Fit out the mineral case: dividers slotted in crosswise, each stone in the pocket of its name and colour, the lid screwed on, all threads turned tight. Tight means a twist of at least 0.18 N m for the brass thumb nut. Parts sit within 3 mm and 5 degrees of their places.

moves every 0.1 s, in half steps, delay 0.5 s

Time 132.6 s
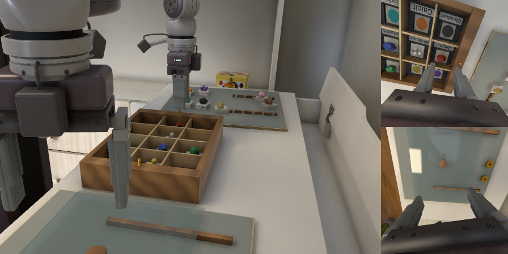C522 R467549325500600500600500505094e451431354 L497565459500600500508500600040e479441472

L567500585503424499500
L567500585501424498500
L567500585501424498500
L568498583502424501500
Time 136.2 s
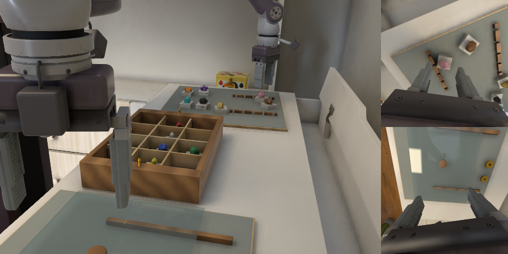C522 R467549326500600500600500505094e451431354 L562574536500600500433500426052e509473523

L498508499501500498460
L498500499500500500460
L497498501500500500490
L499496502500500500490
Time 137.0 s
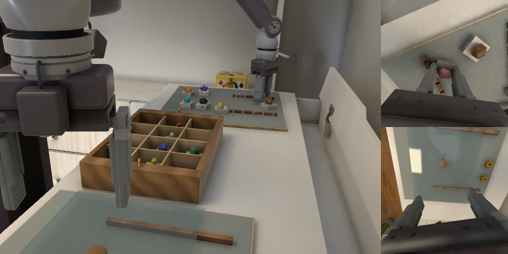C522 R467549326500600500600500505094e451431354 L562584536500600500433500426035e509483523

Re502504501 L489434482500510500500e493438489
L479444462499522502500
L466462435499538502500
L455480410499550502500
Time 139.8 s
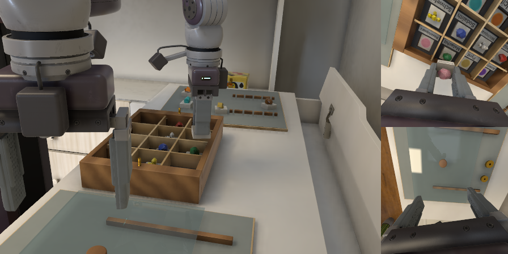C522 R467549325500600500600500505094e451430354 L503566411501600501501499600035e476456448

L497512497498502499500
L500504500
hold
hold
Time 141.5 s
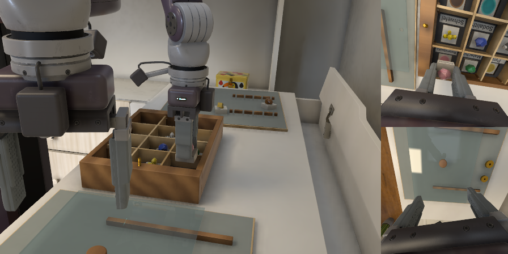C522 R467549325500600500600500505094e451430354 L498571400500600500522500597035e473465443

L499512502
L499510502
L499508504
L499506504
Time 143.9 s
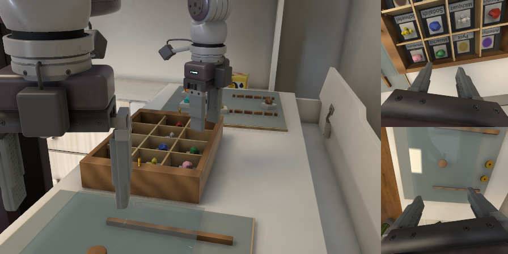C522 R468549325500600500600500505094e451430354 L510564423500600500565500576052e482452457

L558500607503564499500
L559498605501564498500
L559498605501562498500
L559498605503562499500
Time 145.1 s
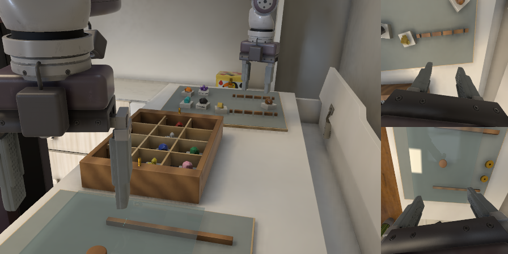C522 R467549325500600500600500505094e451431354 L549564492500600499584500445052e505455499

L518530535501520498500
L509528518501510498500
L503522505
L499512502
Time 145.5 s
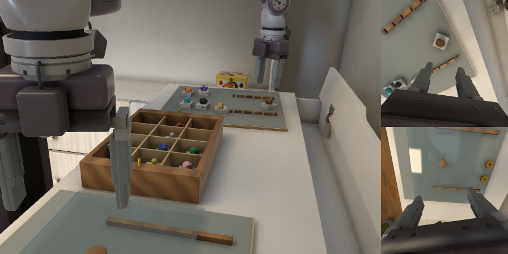C522 R468549326500600500600500505094e451430354 L560566511499600499554500416052e509463510

L499506502
hold
hold
hold
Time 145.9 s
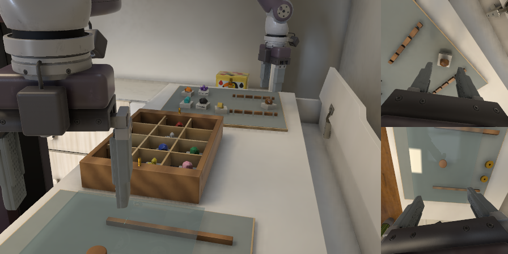C522 R468549326500600500600500505094e451430354 L564572518500600499543500409052e510471512

hold
L498498499
hold
hold
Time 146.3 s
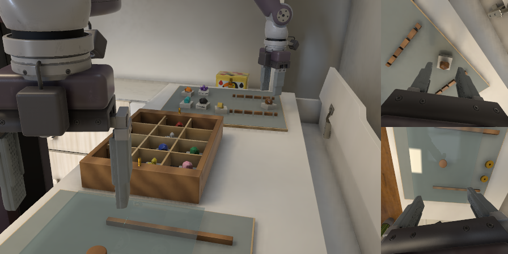C522 R468549326500600500600500505094e451430354 L564574518500600500543500410052e510472512

hold
L497510501
L496522501
L497536501
L497544501
L497536501
L499520502503500499460
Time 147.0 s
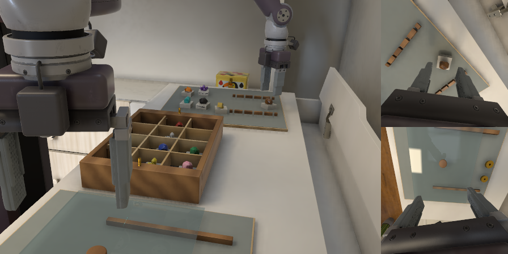C522 R467549326500600500600500505094e451430354 L564575518500600500543500410052e510473512

L497508501503500499460
L500500500500500500460
L498500499498500499490
L497496501500500500490
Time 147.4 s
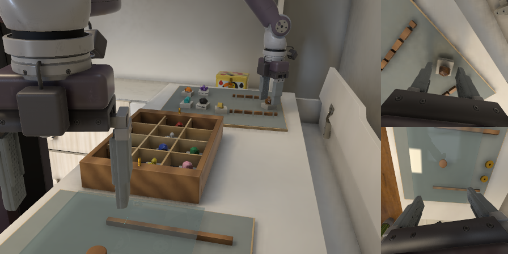C522 R468549326500600500600500505094e451430354 L564583518500600500543500410052e511481512

L497484501500500500490
L499468502
L497448501
Re501502503 L496436499e494446498
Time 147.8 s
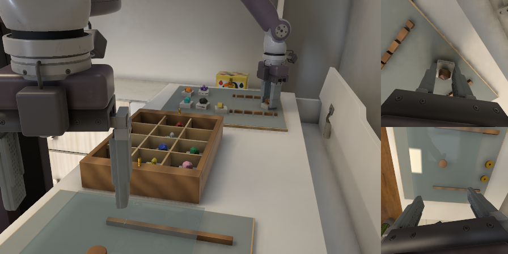C522 R467549326500600500600500505094e451430354 L564584518500600500543500410035e510482512

Re499502504 L485434487500492500500e488440490
L470442469499480502500
L450460446499466502500
L431480427499452502500
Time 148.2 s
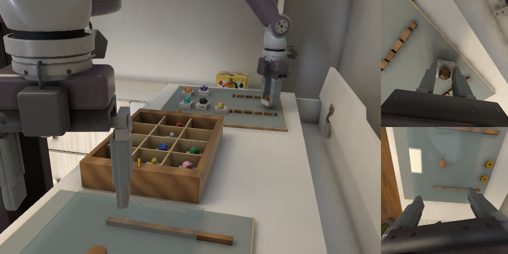C522 R468549326500600500600500505094e451431354 L564578518500600500543500410035e511475512

L422490416499446502500
L418496415499444502500
L416500414499442502500
L417500412497442501500
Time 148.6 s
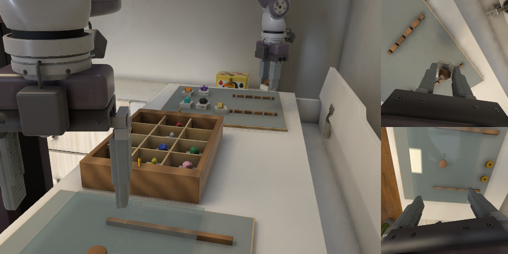C522 R467549326500600500600500505094e451431354 L558567511501600500555500417035e507461508

L417498412497444501500
L417498412500442500500
L418500415500442500500
L418500415497444501500
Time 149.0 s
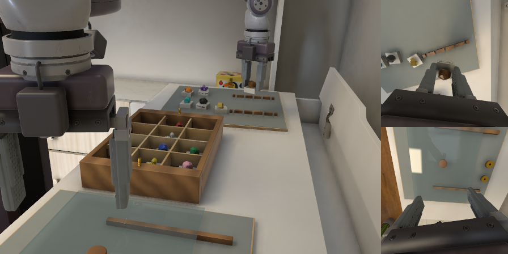C522 R467549325500600500600500505094e451431354 L541566492501600501585500447035e500451497

L418500415497444501500
L416500414497442501500
L419500413497442501500
L419500413497442501500
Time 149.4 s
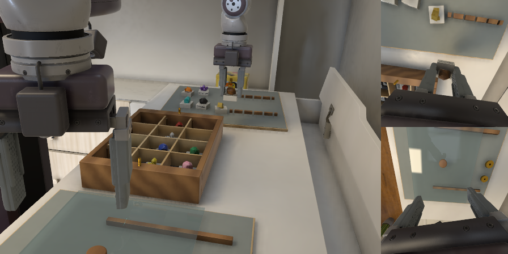C522 R467549325500600500600500505094e451431354 L523566473501600502599499488035e492446484

L417500412497442501500
L419498413497442501500
L419498413497442501500
L418500415497444501500
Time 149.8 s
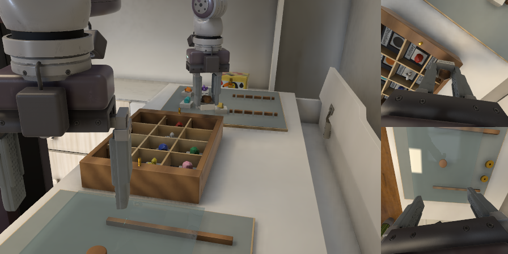C522 R467549325500600500600500505094e451431354 L506566454501600501595499531035e482445470

L420500416497446501500
L423500419497446501500
Re501500498 L431502427497452501500e453520468
L440504437497458501500
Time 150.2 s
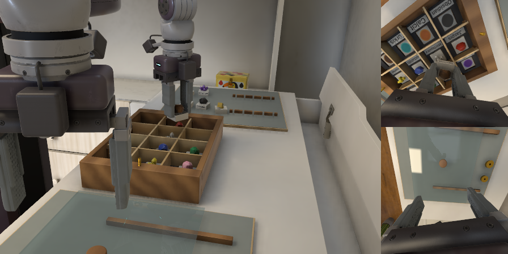C522 R467549325500600500600500505094e451431354 L488566434501600501573498568035e470445458

L453510451497468501500
L465518466497476501500
L479520481497486501500
L488516490498494499500
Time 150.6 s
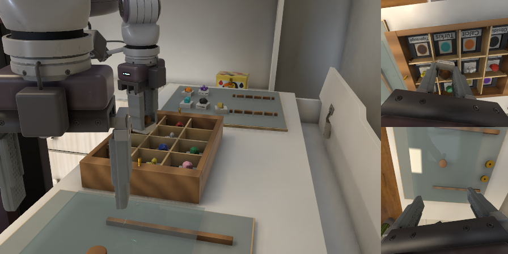C522 R467549325500600500600500505094e451431354 L472566417501600501541499591035e459448448

L495510496500498500500
L498504499
L499502504
hold
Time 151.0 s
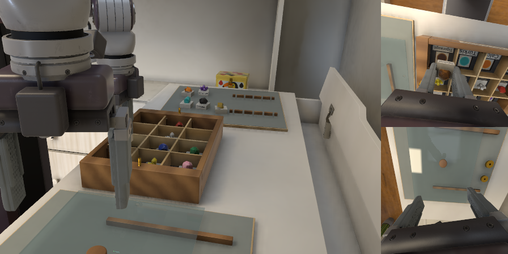C522 R467549325500600500600500505094e451431354 L465570409500600500524500597035e454453444

hold
L499498502
hold
hold
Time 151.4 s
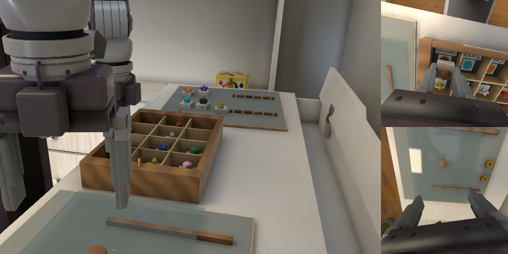C522 R467549325500600500600500505094e451431354 L464571408500600500523499597035e454455443

hold
L499498504
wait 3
L501508503498498499500
L502520501
L500528500
L498530499
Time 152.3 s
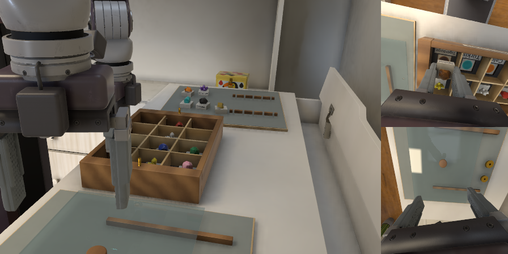C522 R467549325500600500600500505094e451431354 L464571408500600501523499597035e454455443

L497526501
L499520502
L499514502
L499510502
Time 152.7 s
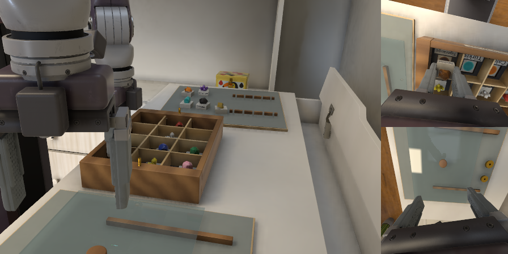C522 R467549325500600500600500505094e451431354 L465576408500600500522500598035e454458443

L499508502
L499506502
L499502502
hold
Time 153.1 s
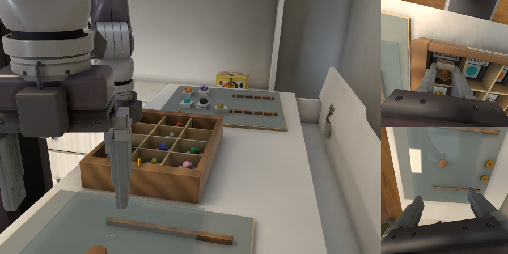C522 R467549325500600500600500505094e451431354 L465581408500600500522500598035e455463442

hold
L499502504500500500510
L499502504500500500505
L497500501
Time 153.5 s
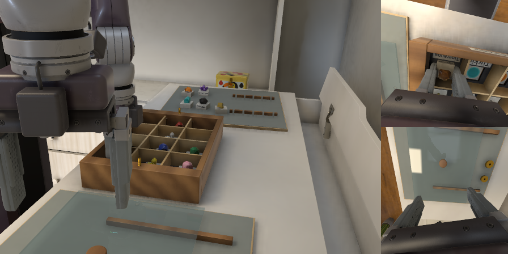C522 R467549325500600500600500505094e451431354 L465582408500600500522500598035e455464441

hold
L499484502
L499458502
L499436502
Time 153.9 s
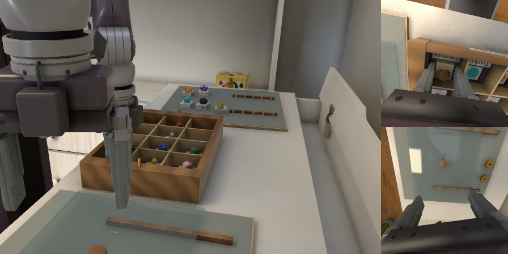C522 R467549325500600500600500505094e451431354 L465582408500600499522501598040e455464441

L497426501
L502436520
L513456550
L523476579
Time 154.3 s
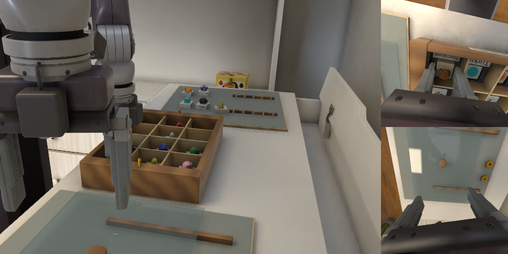C522 R467549325500600500600500505094e451431354 L465578408500600500522500598040e455461442

L530490602502502501500
L533496613502502501512
L532498617
L532500617501502498500
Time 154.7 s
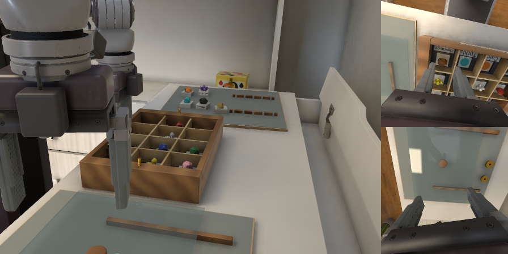C522 R467549325500600500600500505094e451431354 L466565413500600499522501598040e455448447

L534500618e534486559
L534500618503502499500e534490565
L532500615
L532500615502502501500
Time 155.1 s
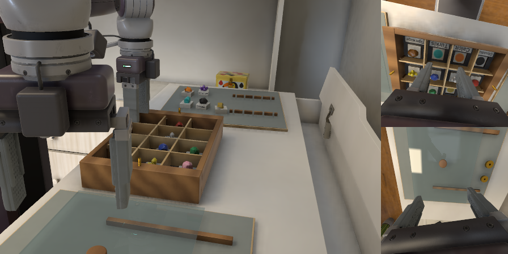C522 R468549325500600500600500505094e451431354 L473564435499600499523501597052e462441457

L532498615
L532498615500502500500
L533500613
L537500615
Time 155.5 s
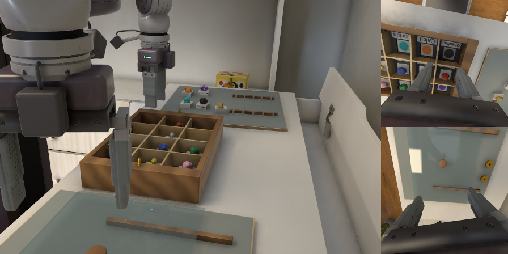C522 R467549325500600500600500505094e451431354 L480564460500600499525501597052e470439471

L539500615503502499500
L536504610
L536510604503502499500
L531520588
